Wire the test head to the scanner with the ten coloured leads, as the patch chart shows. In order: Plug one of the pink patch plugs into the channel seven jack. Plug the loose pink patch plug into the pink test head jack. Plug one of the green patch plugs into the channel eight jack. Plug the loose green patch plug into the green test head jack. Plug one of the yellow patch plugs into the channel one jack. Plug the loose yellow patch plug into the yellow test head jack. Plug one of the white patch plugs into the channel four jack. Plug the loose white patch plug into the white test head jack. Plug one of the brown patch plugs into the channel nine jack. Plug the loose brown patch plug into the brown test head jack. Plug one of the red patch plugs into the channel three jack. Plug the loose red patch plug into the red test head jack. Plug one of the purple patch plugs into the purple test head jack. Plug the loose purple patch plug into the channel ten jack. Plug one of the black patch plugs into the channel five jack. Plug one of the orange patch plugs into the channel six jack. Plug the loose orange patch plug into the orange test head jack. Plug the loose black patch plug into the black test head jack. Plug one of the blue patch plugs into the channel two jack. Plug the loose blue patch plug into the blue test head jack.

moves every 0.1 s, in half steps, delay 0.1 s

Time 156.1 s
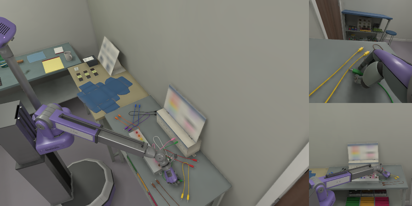C545 R532847410548587511514505401002t515532622i516562622m506536587r492532578l482532570e477797438

Rt500504500i500502500
Rt499504500i500498500
Rt499504500i500499500
Rt499505500i500501500
Rt499505500i500499500
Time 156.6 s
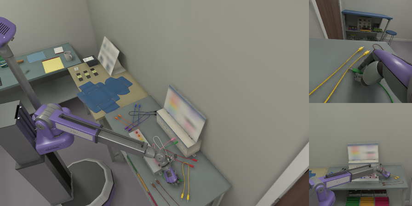C545 R531847410548587511514505401000t516536622i516563622m506536587r492532578l482532570e477798438

Rt499505499i501496499
Rt499506499
Rt499507497i500495499
Rt501517492i502485496m500499496r500499496l500500498
Rt502526487i504475492m500498496l501499496
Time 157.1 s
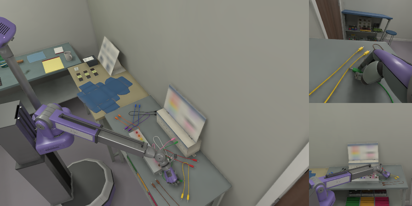C545 R531847410548587511514505401000t517539622i516562622m506536587r492532578l482532570e477797438

R498500499t502526486i505473490m500498496r500499496
Rt502526486i505472489m500498496r500499496l502500496
Rt502527486m500498496r500499496l502500496
R500492500m500498496r500499496l501500496
R500482500m500499496r500499496l500499496
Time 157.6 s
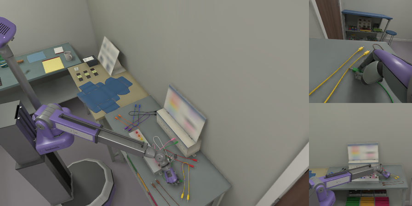C545 R531847410548587511514505401000t517540622i516561622m506534582r492530573l484531563e477798438

R498460503497498498500t501524488i504477492m500499496r500499496l500499496
R494436506491490495500t500516493i502485496m501499496r500499496
R491412511480480491500t500513495i502488497m501499496r500499496l500500498
R487400518470468487500m500499496r500500496
R485396526460460486500t501515494i502487496m500499496r500500496l500501499
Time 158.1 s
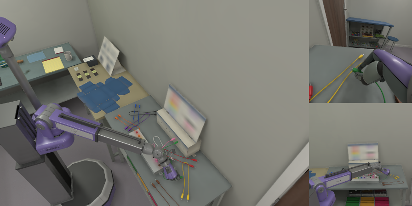C545 R531836411550586508520498402000t516539622i516561622m507533578r492529568l483530558e473790440

R481402533455456486500t501518492i502484495m500499496
R477414544451452488500t502521491i503481494m500499496r500500497
R469430558448450490500t502523489i504478493m500500496
R463454568447448492500t502525487i504475491
R460476576445446496500t503526486i504472489
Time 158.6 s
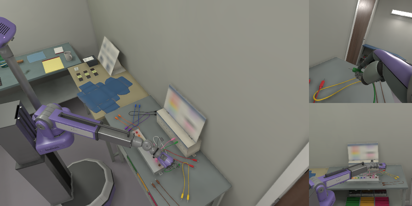C545 R525812422558581495555456429000t516540622i519561622m507532571r492529564l483531557e456780446

R459490578444446497500
R459498578444446497500t507526487
R459504575445446498500t507526486
R461504572448446498500
R463504568450448494500
